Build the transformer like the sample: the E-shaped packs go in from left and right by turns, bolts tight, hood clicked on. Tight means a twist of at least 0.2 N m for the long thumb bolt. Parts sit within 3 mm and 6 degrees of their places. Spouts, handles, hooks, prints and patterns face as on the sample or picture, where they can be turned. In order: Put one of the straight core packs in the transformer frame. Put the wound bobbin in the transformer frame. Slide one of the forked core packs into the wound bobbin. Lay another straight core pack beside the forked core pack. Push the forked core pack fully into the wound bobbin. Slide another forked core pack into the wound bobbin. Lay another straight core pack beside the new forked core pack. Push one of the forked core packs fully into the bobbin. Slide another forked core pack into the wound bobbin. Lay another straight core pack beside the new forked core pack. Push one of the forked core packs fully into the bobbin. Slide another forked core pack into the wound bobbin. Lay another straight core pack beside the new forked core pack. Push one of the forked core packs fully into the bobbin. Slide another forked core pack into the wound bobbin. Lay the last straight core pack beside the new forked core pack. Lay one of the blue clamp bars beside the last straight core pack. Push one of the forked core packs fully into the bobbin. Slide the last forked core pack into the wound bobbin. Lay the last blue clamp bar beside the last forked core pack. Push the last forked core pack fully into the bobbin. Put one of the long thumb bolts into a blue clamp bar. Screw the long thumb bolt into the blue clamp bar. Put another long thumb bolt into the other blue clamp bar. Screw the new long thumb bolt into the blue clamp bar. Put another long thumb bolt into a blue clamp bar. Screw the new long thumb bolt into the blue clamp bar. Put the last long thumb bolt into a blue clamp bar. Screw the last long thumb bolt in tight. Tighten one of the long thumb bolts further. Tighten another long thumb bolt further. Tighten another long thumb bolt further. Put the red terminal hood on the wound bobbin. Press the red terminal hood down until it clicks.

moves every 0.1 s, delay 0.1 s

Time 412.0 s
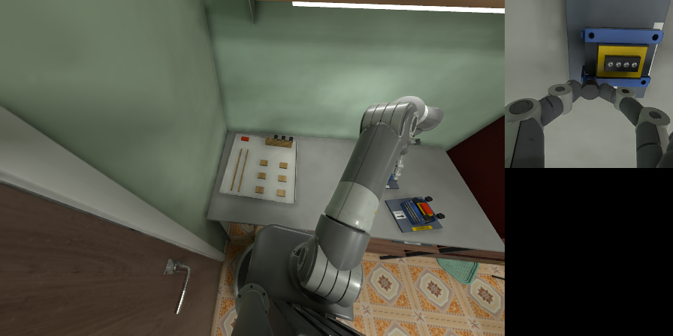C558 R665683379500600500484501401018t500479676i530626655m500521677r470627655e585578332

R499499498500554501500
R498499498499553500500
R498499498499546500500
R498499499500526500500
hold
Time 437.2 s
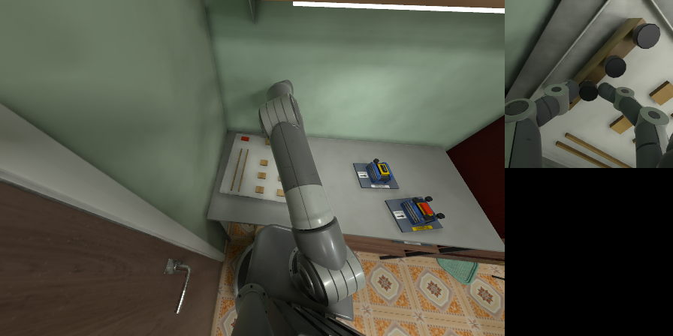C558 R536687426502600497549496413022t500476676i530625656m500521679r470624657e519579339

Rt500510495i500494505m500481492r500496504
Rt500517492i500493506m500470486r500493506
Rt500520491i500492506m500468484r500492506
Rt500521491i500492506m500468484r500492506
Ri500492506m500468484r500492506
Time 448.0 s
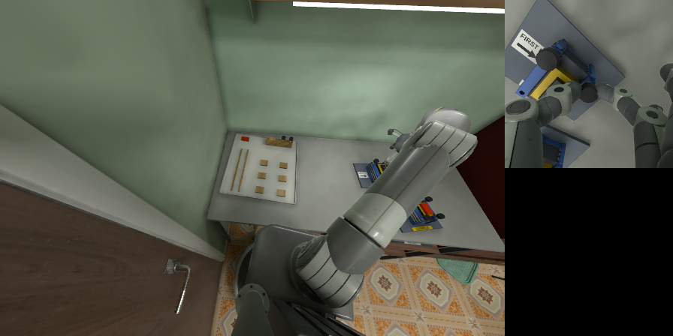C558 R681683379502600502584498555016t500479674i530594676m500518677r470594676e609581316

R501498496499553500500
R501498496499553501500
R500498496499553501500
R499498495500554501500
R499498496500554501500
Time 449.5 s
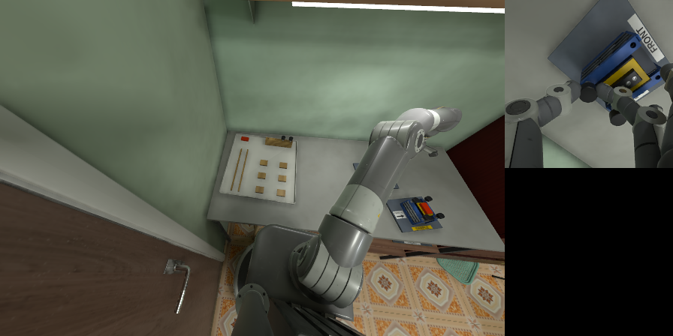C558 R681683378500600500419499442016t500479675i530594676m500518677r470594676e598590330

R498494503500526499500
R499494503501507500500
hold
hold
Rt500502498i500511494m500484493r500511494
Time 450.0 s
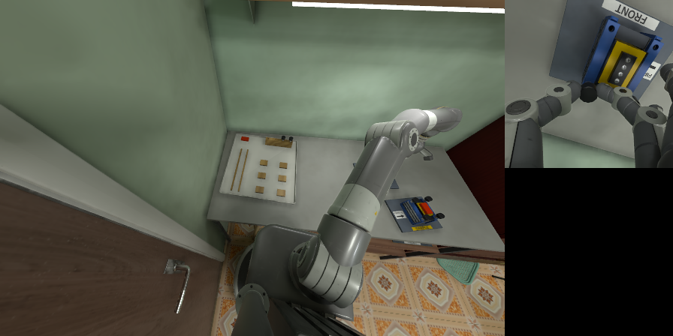C558 R681683377499600499404499472016t500479675i530594676m500518677r470594676e597592332

Rt500482499i500520488m500510499r500520488
Rt500480499i500520488m500509498r500520488
Rt500481498i500518488m500509498r500518488
Rt500495500i500512491m500510500r500512491
Rt500505501i500510493m500504502r500510492
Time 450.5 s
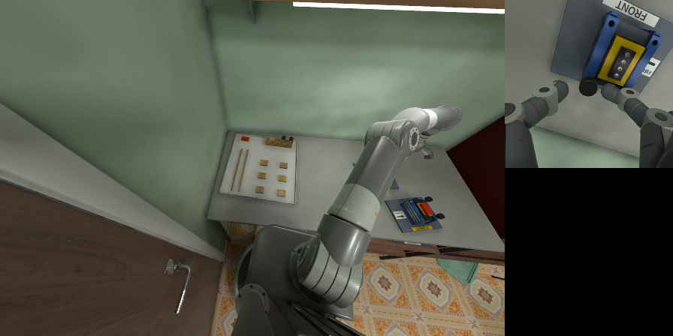C558 R681682378500600500404500472043t500460674i530618662m500527675r470618662e597591332

Rt500509502i500507494m500501502r500507494
Rm500498502
hold
hold
Rt500501500
hold
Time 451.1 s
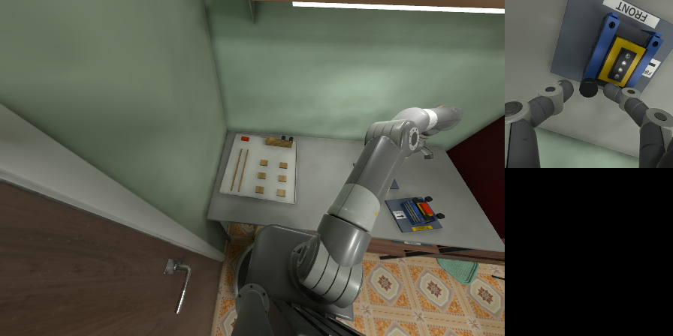C558 R681682378500600500404500472037t500468676i530626655m500529678r470626655e597591332

R500500500500496500500
R500499500500478500500
R500498500500459500500
R500499500500450500500
R500500500500449500500
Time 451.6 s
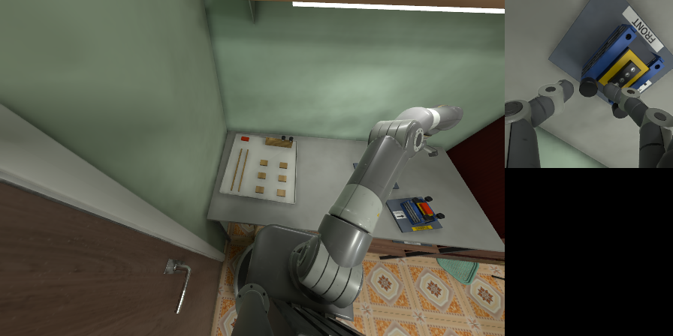C558 R681682378500600500425500434037t500469676i530626655m500529678r470626655e598590331

R499501500501449500500
R499501500501449500500
R500500499500449500500
R500500500500448500500
R500500500500449500500
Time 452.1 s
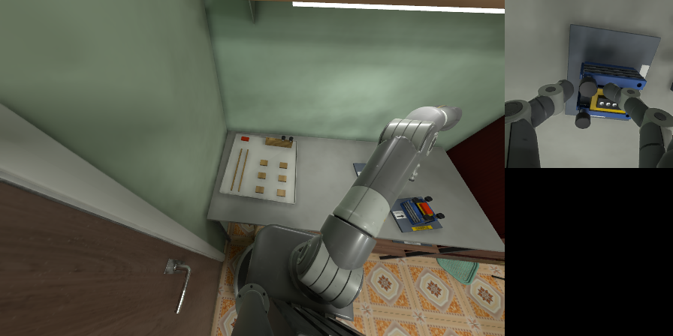C558 R681682378500600500515500401037t500469676i530626655m500529678r470626655e601586327

R500499500500449500500
R500499500500449500500
R500500500500449500500
R500500500500449500500
R500500500500449501500
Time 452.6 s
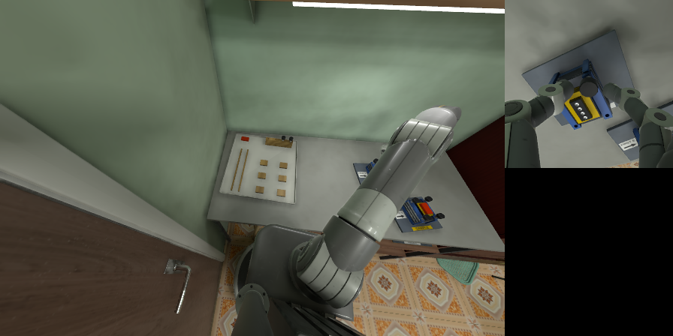C558 R681682378500600500591500460037t500469676i530626655m500528678r470626655e605584322

R500499500500449501500
R500500500500449500500
R500500499500450500500
R499500500500449500500
R500499500501449500500
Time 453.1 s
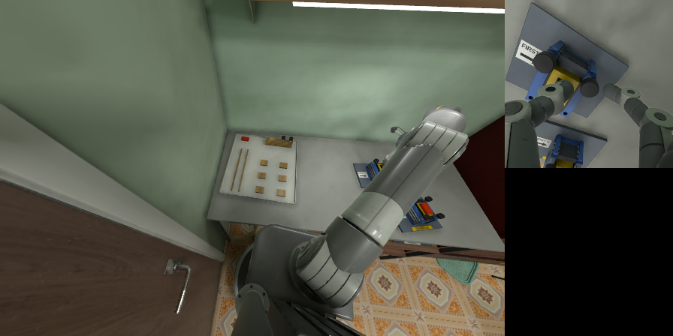C558 R681682378500600500584500555037t500469676i530626655m500528678r470626655e609583318

R500500500500449501500
R500500499500449500500
R500501500500449500500
R500499500500449500500
R500500500500449500500
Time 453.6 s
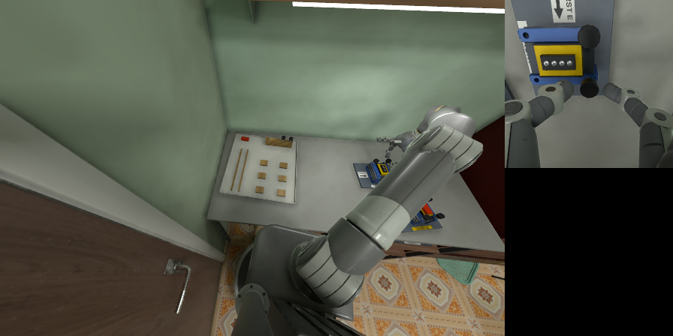C558 R681682378500600500499500600037t500469676i530626655m500528678r470626655e612582314

R500500500500450500500
R500500500500451500500
R500500500500451500500
R500500500500451500500
R500500500500451500500
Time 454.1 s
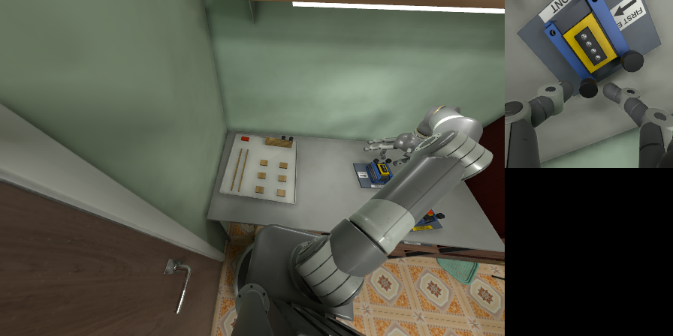C558 R681682378500600500417500555037t500469676i530626655m500528678r470626655e616583311

R499501500500452500500
R500501500500454500500
R500501500500470500500
hold
hold
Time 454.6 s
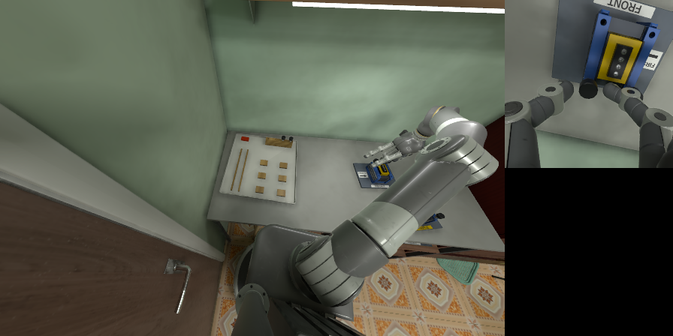C558 R681683378500600500401500484037t500469676i530626655m500528678r470626655e618584308

R500500500
Rt500507500m500492500
R500500500500500500500t500511500m500480493
Rm500480493
Rm500481492
Rt500507500m500481492
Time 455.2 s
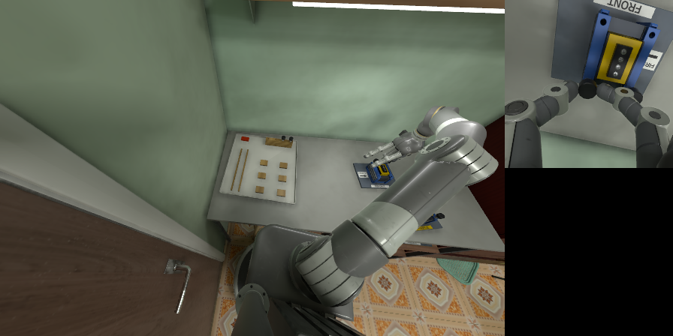C558 R681683378500600500401500485020t500475676i530626655m500519676r470626655e618584308

Rt500510499
Rt500514498
Rt500517497
Rt500518494
Rt500519492
hold
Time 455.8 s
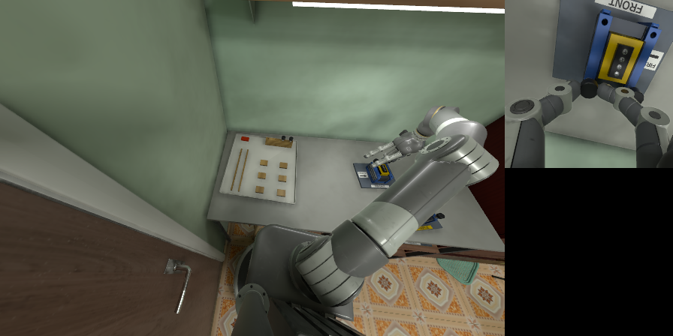C558 R681682378500600500401501485018t500478678i530626655m500520677r470626655e618584308

hold
hold
R499500499500521500500
R499500499500542500500e499499502
R498500500500549500500
R499500500500550501500
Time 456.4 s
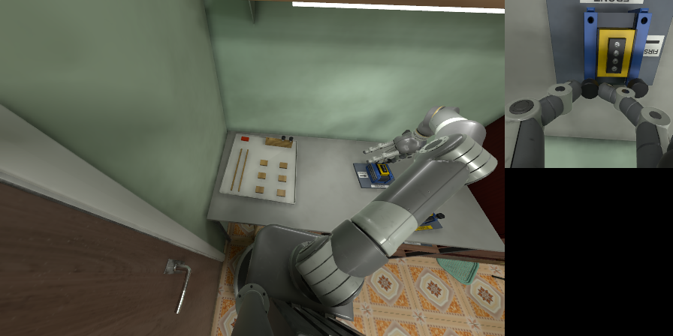C558 R682683378501600500401501516018t500479677i530626655m500521677r470626655e618584308

R499500500500550501500
R499500500500550500500
R499500500500549500500
R499500500500550500500
R499500500499551500500
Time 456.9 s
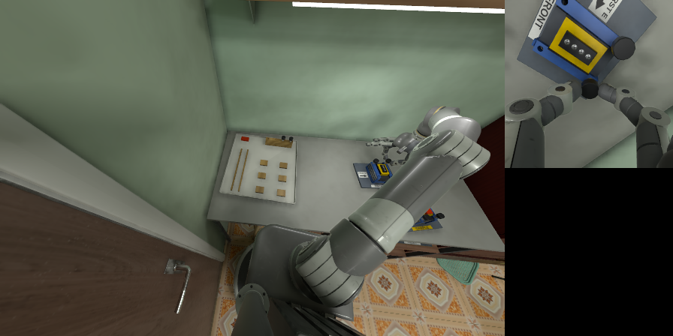C558 R681683378500600500457500590018t500480677i530626655m500521677r470626655e615583312

R500500500499551500500
R500500500500551500500
R500500500500551499500
R500500500500551499500
R500500500500551500500
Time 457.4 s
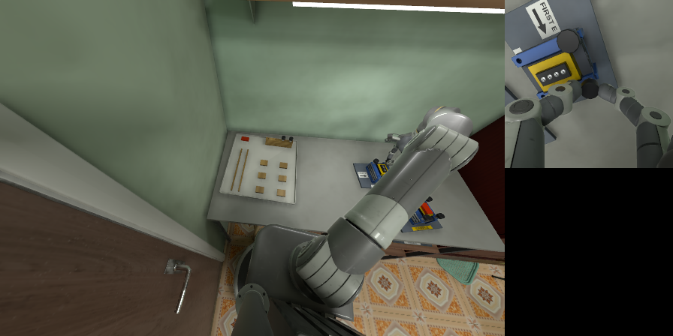C558 R681683378500600500553500585018t500480677i530626655m500521677r470626655e611583316

R501500500500551500500
R501500500500551500500
R501500500500551500500
R501500499500551500500
R501500499499551500500
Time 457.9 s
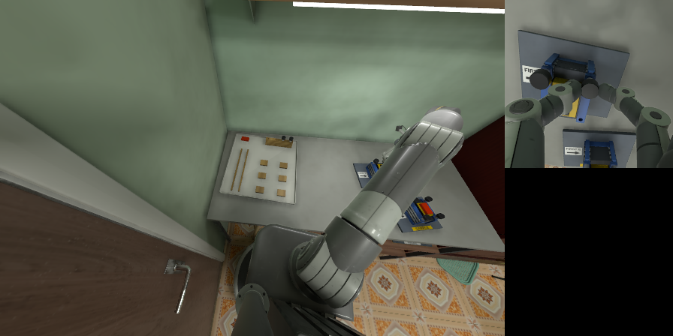C558 R681683378500600500600500502018t500479677i530626655m500521676r470626655e608584320

R501500499499551500500
R501500499500551499500
R500500498500551500500
R500500498500551500500
R500500498499551500500
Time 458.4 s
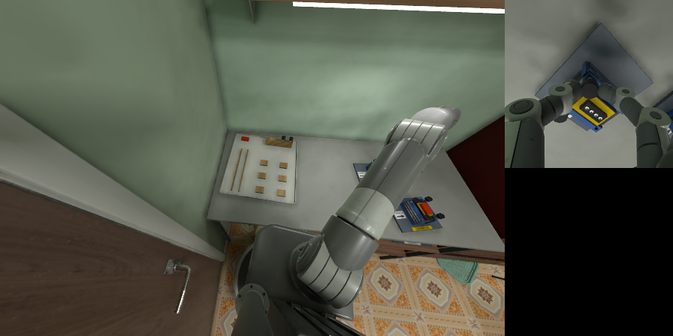C558 R681683378500600500556500417018t500479677i530626655m500521676r470626655e604585324

R500500498499551500500
R500500498500552500500
R500500498500551500500
R500500498500551500500
R499500498499551500500
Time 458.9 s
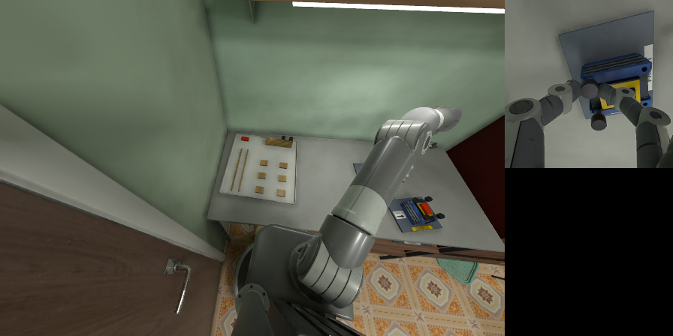C558 R681683378500600500460500408018t500479677i530626655m500521676r470626655e600588328

R499500498499551500500
R499500498500549500500
R499499499500531500500
R499499499500511500500
hold
